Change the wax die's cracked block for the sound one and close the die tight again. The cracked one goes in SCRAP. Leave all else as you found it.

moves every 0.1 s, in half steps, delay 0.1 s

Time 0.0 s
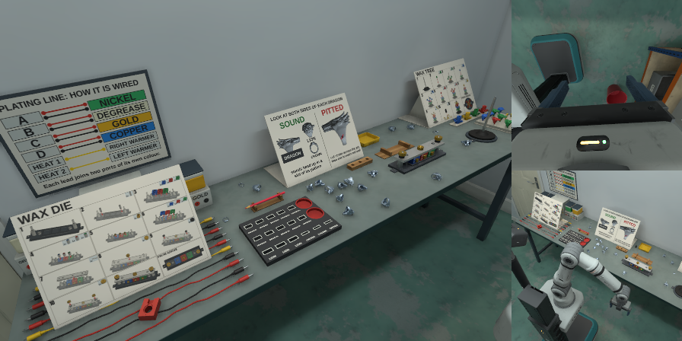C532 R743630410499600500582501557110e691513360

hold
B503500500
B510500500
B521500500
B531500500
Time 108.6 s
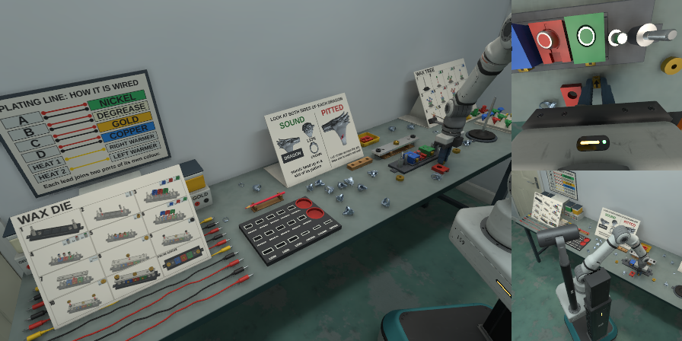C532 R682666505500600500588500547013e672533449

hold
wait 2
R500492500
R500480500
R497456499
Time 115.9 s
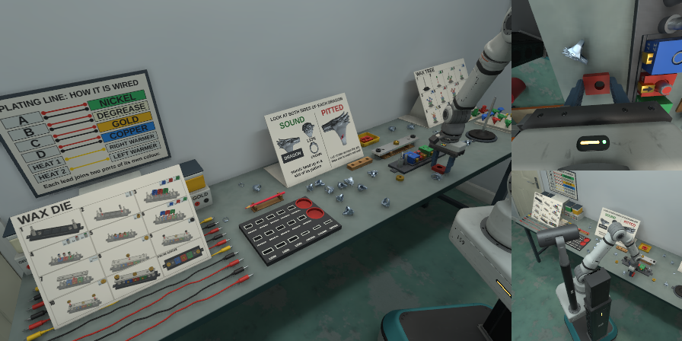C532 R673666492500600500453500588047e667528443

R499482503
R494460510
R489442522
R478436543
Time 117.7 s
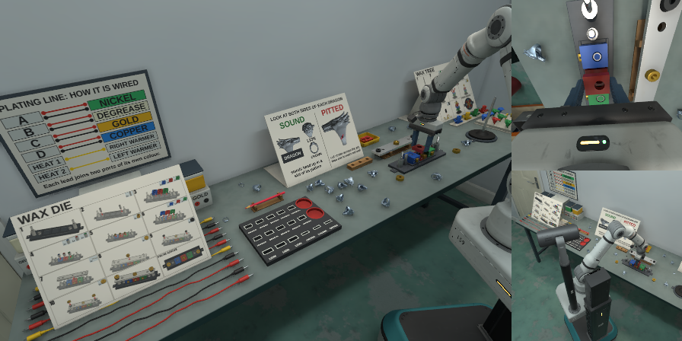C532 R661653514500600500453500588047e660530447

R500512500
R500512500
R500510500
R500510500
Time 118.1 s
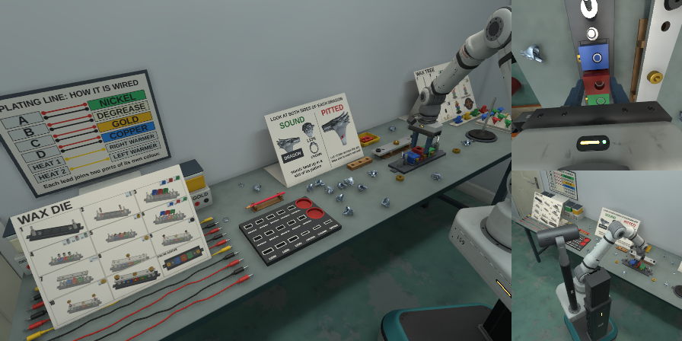C532 R661656514500600500453500588047e660531448

R500512500
R500500500
hold
hold
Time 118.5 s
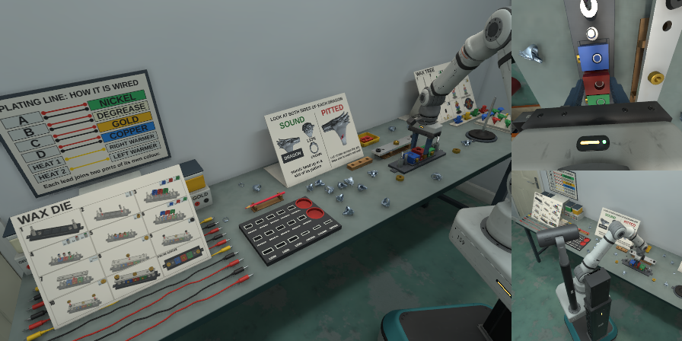C532 R661656514500600500453500588047e660532448

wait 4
R497500499
R495500498
R497500499
R501500502
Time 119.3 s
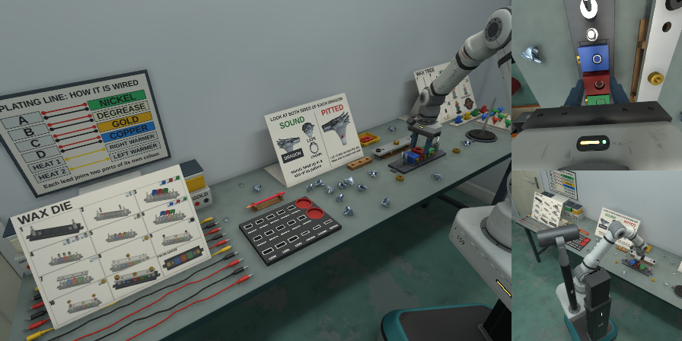C532 R660656514500600500453500588047e660532448

R504500503
R504500503
hold
R500500500
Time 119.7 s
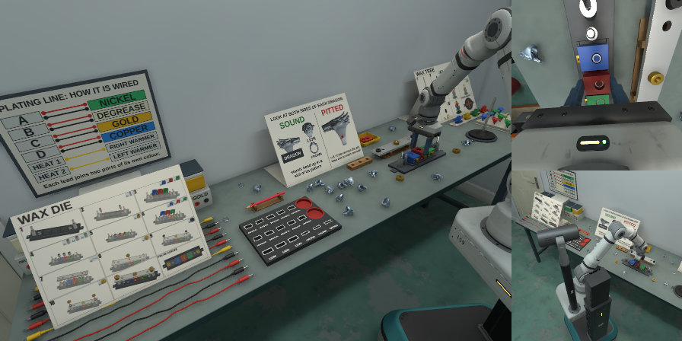C532 R661656514500600500453500588047e661532448

R497504499
R497508499
R499512498
R500512500
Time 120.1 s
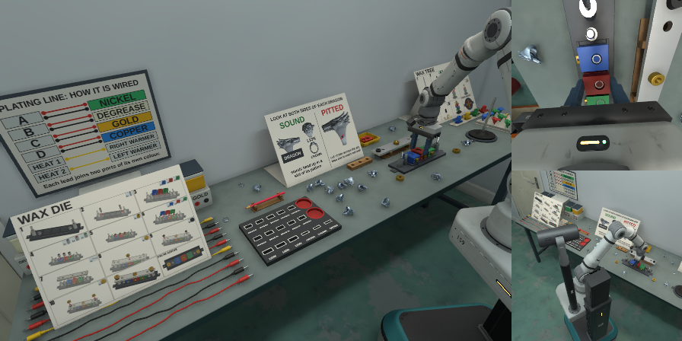C532 R660658514500600500453500588047e660532449

R500508500
hold
hold
R500500500
hold
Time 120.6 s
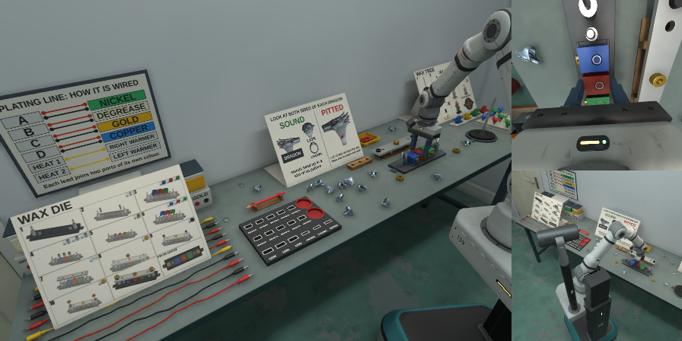C532 R660658514500600500453500588047e660532449

hold
hold
R500500500500500500510
R500500500500500500507
hold
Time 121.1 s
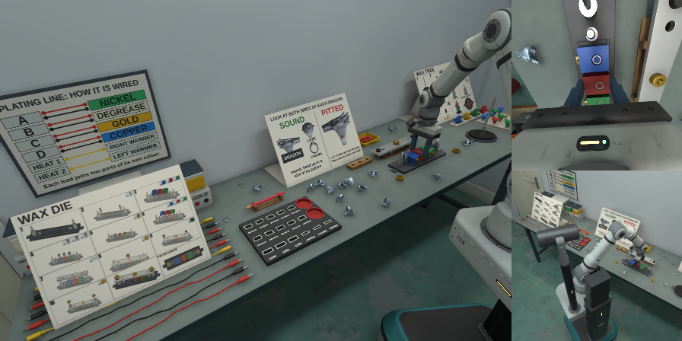C532 R660658514500600500453500588055e660532449

hold
R500498500
R500486500
R497472504
R491462521
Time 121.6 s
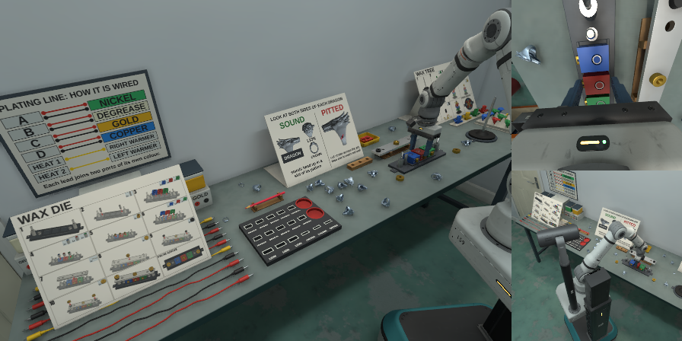C532 R660656514500600500453500588054e660531448

R479462542500500500510
R470474563
R465490575
R460506580
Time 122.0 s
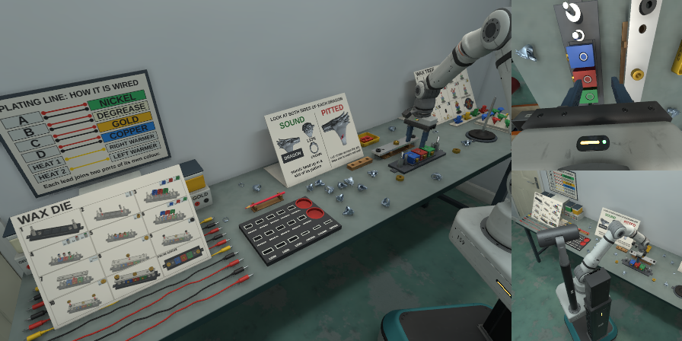C532 R656650524500600500453500588060e658535452

R461514577
R470526563
R480536544
R490530523
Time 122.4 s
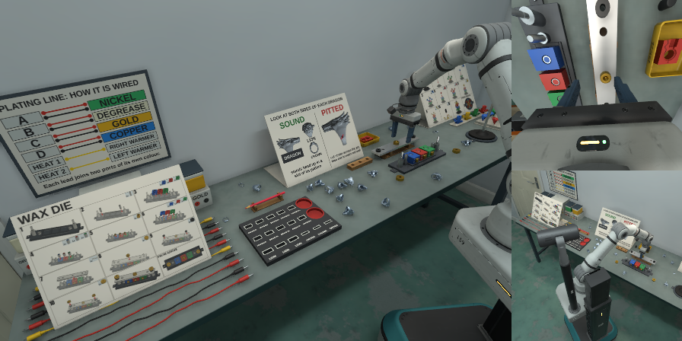C532 R649654538500600499453501588064e654545461

R495516507
R500504500
hold
hold
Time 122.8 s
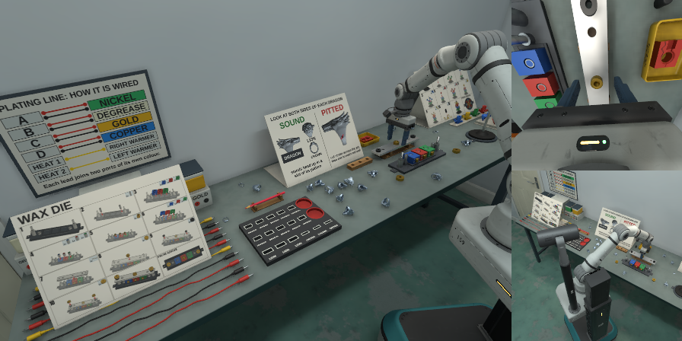C532 R648657540500600499453501588064e654547462

R500500500
R500502500
R500514500
R501524502
R501522502
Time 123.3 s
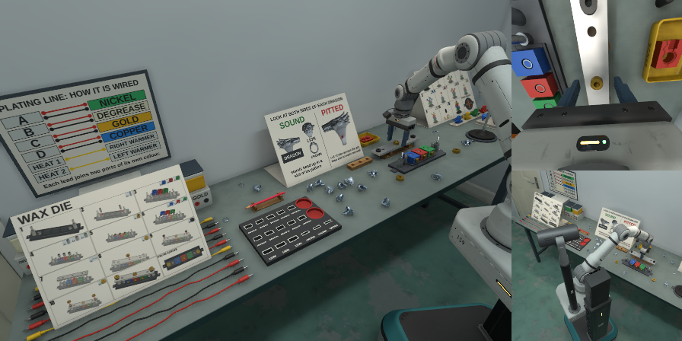C532 R648660540500600500453500588064e654548463

R500512500
hold
hold
R500500500500500500466
hold
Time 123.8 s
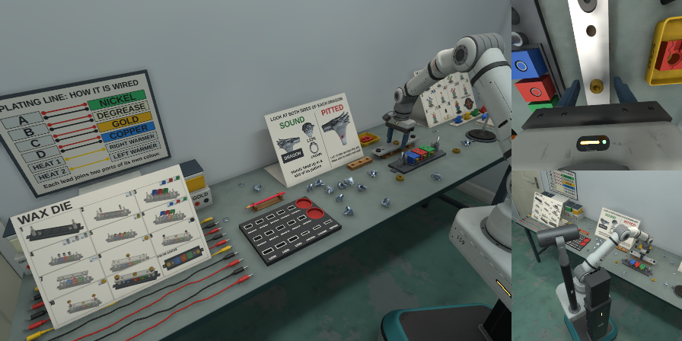C532 R648661540500600500453500588064e654549464

hold
hold
hold
hold
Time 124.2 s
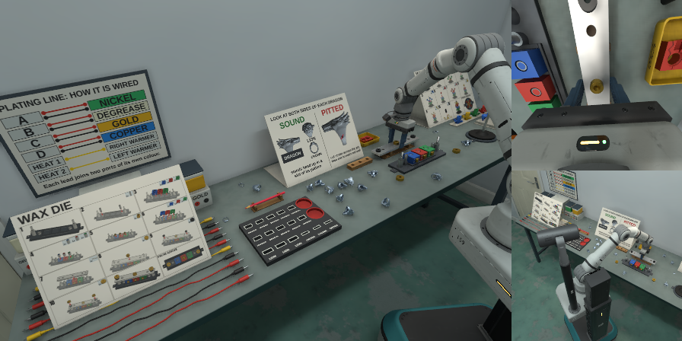C532 R648661540500600500453500588048e654549464

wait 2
R500488500
R502472499
R507454487
R513442473
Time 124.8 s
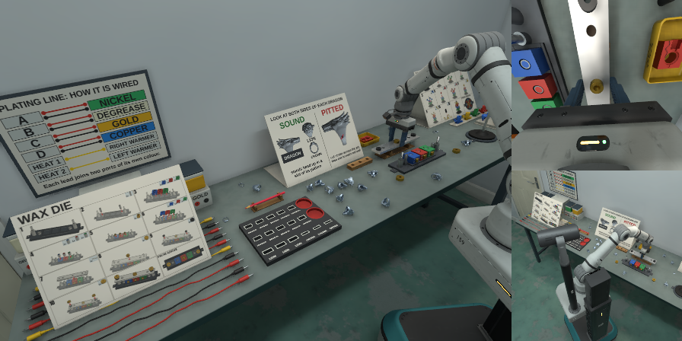C532 R648657539500600499453500588048e654546462

R522442459
R526450450
R528460442
R529462439
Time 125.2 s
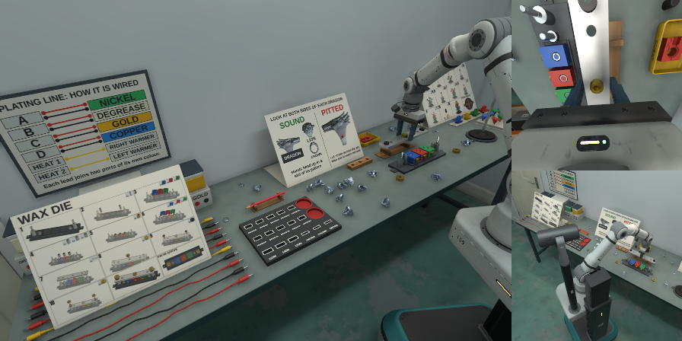C532 R653647529500600500453500588048e657536452

R533466438
R531474439
R527492448
R521508458
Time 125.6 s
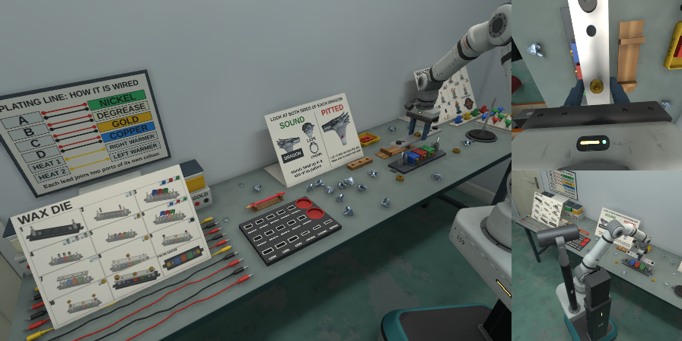C532 R660643517500600500453500588048e660528443

R512514476
R504510491
hold
hold
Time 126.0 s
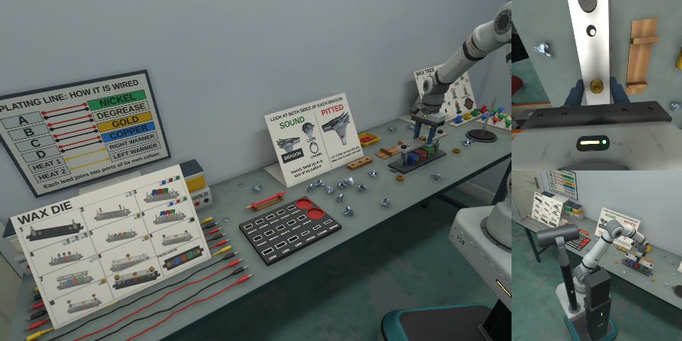C532 R661645514500600499453500588048e661527442

hold
hold
R500500500
R499504498
R499508498
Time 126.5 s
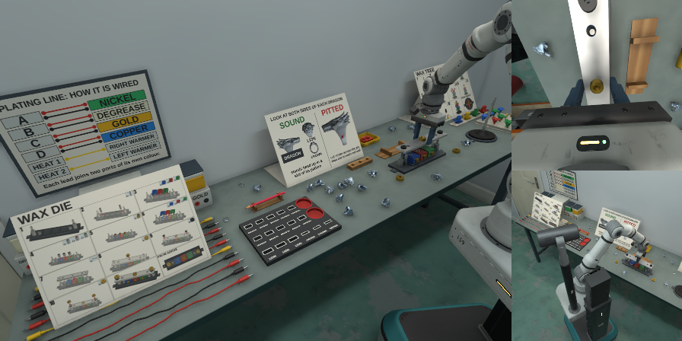C532 R661646514500600500453500588048e661527443

R499510498
R500510500
R500510500
R500508500
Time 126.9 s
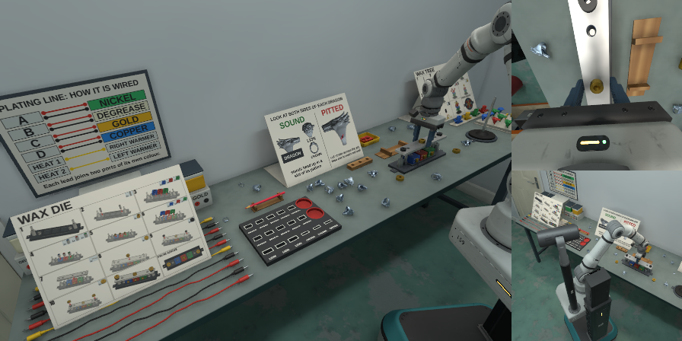C532 R661648514500600500453500588048e661528444

R500508500
R500508500
R500510500
R499510498
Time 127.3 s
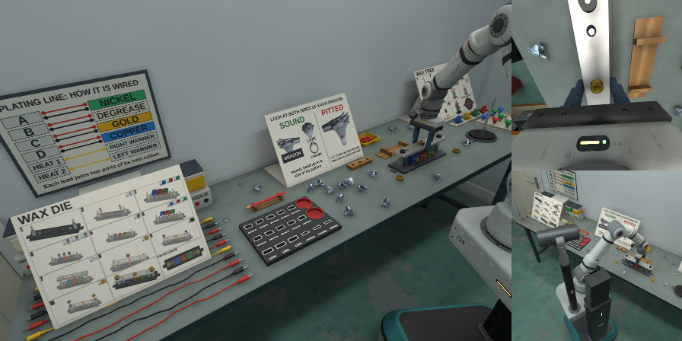C532 R661651514500600499453500588048e661529445

R499510498
R500508500
R500508500
R500508500
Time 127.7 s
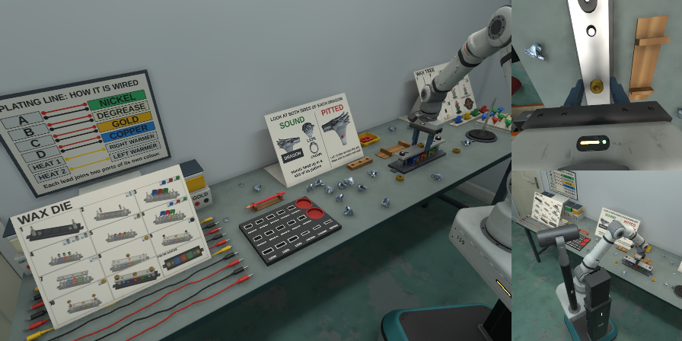C532 R661653514500600500453500588048e661530447

R500510500
R500510500
R500510500502498499500
R500508500
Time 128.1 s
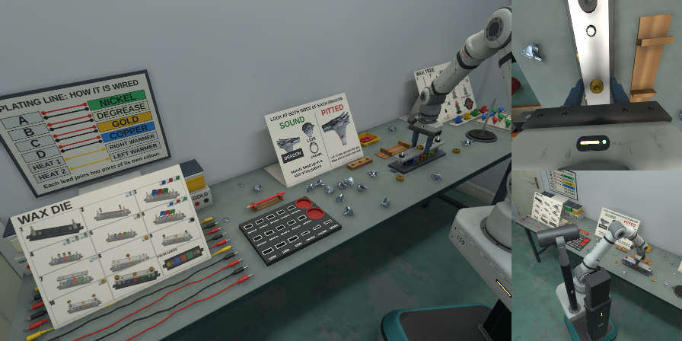C532 R661656514500600500452500588048e661531448

R500508500
R500512500500500500500
hold
R500514500
R500498500
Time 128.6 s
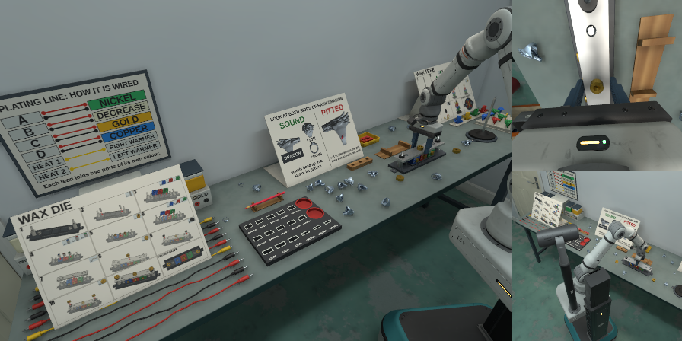C532 R661656514500600500452500588048e661532448

hold
hold
hold
hold
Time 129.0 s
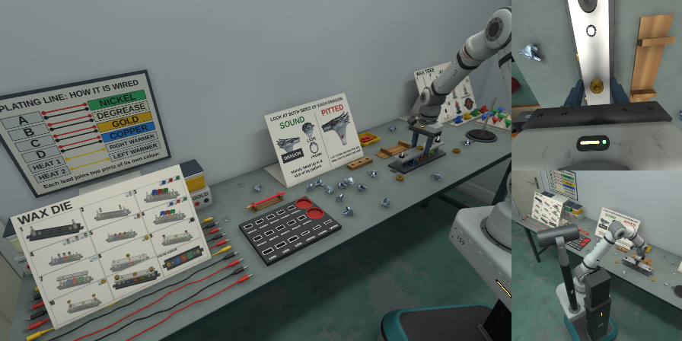C532 R661656514500600500452500588048e661531448

hold
hold
R500500500500500500510
R500500500500500500508
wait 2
R499492498
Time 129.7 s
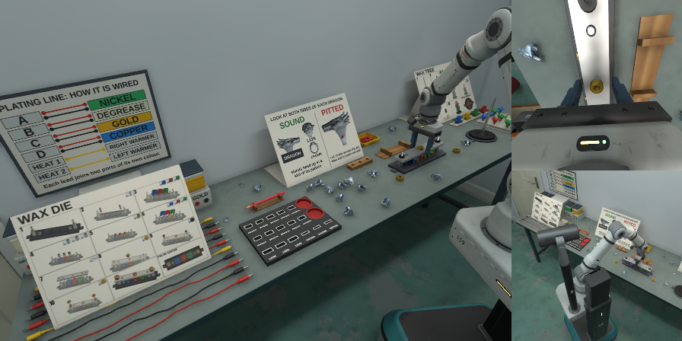C532 R661656514500600500452500588056e661531448

R499478498
R494460492500498500500
R481440481500494500500
R461442460500488500486
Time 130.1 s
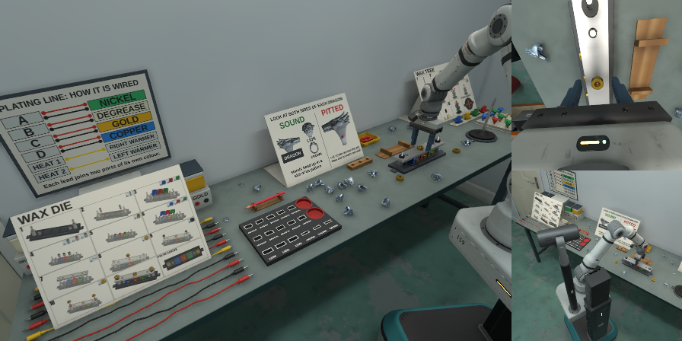C532 R660648513500600500451500587056e660527443

R440458441500482500500
R430482431500478500500
R423498427498478501500
R425512426498478501500
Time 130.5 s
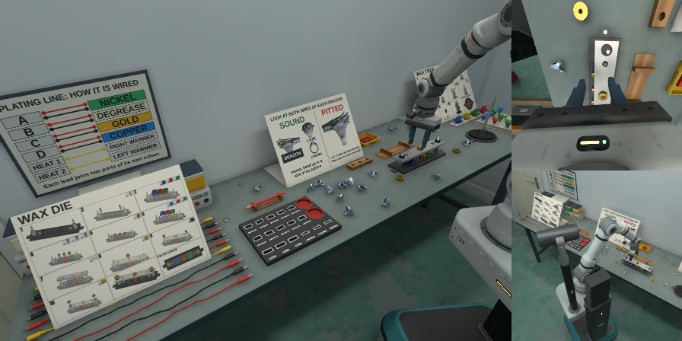C532 R646643499500600500439500579042e654520431

R426522428498478501500
R431534433500480500500
R436550439500482500500
R450566452500484500500
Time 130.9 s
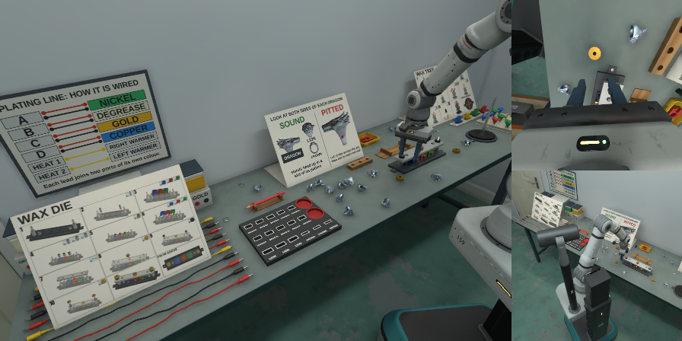C532 R632650485501600500428500570042e648519428

R469574471498490501500
R486562487
R497536495
R499512498
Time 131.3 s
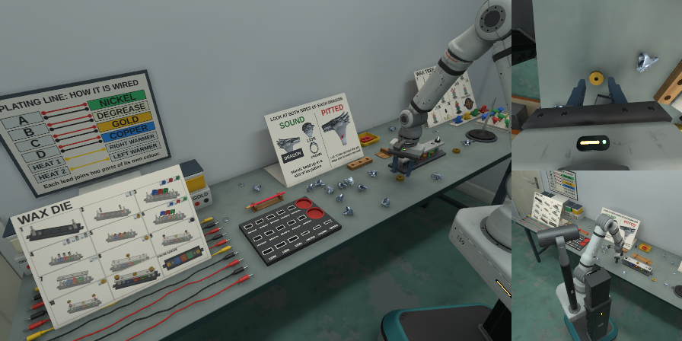C532 R628662481500600499425501566042e643524435

R500502500
hold
hold
hold
R500516500
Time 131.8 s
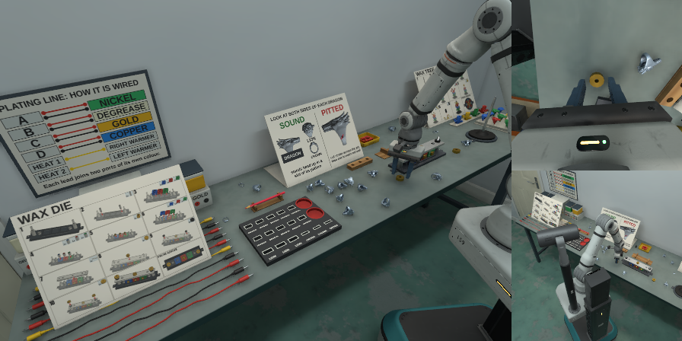C532 R628662481500600500425500567042e643524435

R500530500
R499528498
R500514500
hold
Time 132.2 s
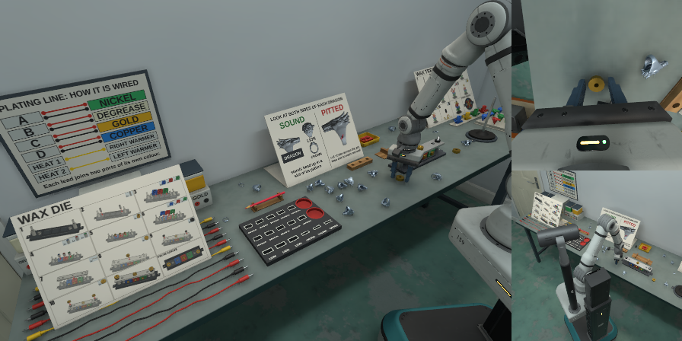C532 R628667481500600500425500567042e642526438

R500502500
R498500501500500500476
hold
hold
hold
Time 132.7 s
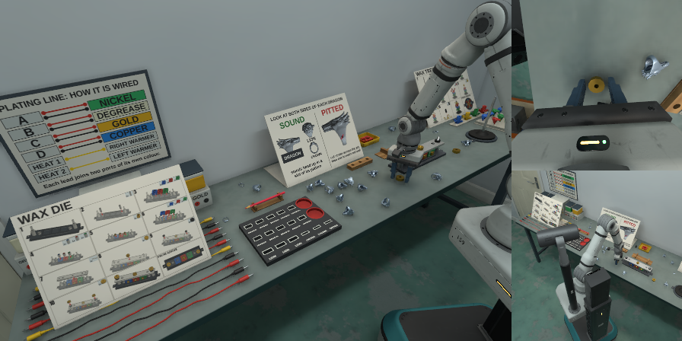C532 R628667481500600500425500567037e642527439

hold
hold
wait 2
R500492500
R501480502500498500500
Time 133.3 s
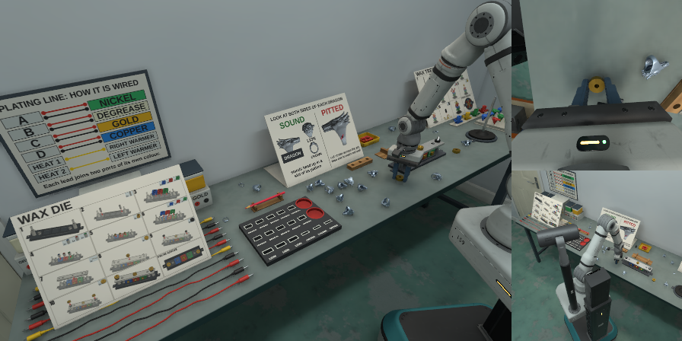C532 R628667481500600500425500567029e642526438

R506458511500488500500
R510440524500476500500
R519428540500462500500
R523426553500450500500
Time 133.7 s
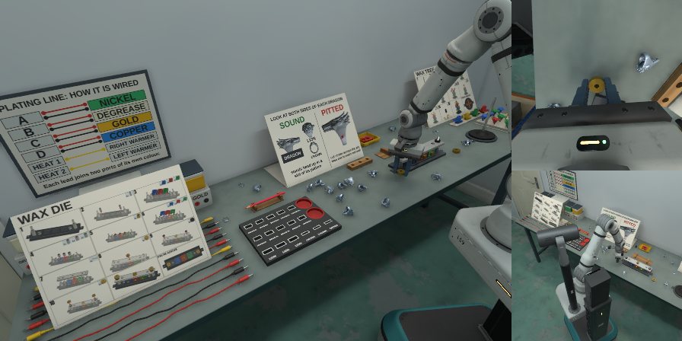C532 R630658484500600500418500557029e646522433

R525428561500442500500
R526436563500440500500
R524462555502446499500
R519488544502458499500
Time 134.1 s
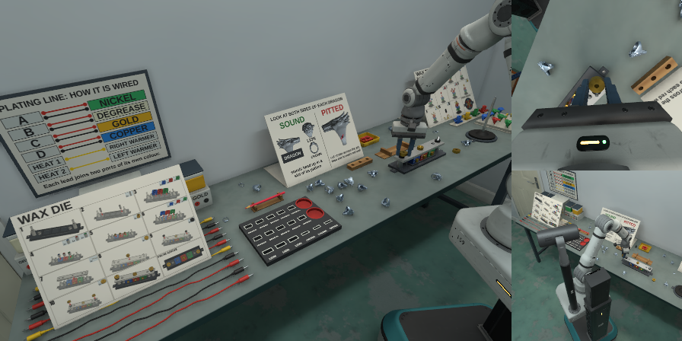C532 R635644496500600500402500520029e650521431

R510506524500476500500
R503508510
R500504500
hold
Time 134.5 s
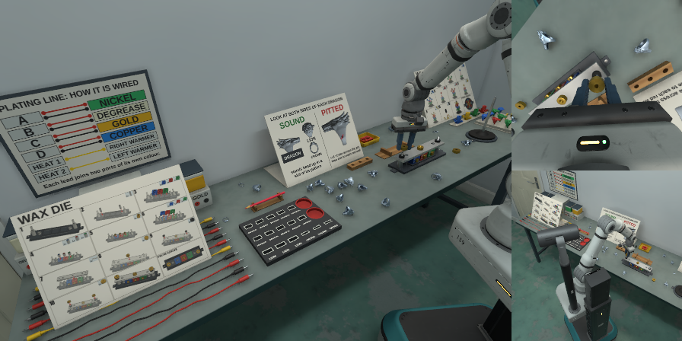C532 R636645501500600500400500506029e650522434

hold
R500500500
hold
R500504500
R500508500
R500512500
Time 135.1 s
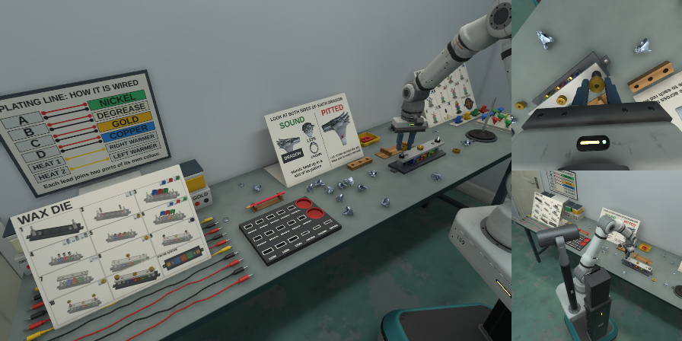C532 R636645501500600500400500506029e650523435

R500512500
R500512500
R500512500
R500512500
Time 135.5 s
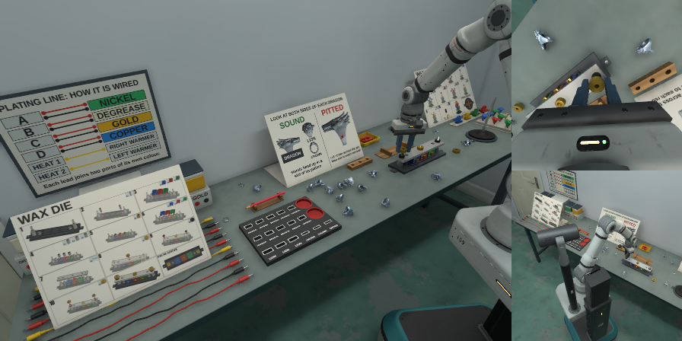C532 R636648501500600500400500506029e650524436

R500510500
R500510500
R500510500
R500508500
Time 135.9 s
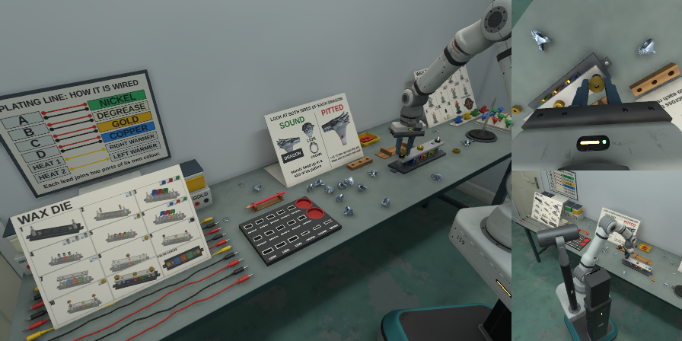C532 R636650501500600500400500506029e649524437

R500500500
hold
hold
hold
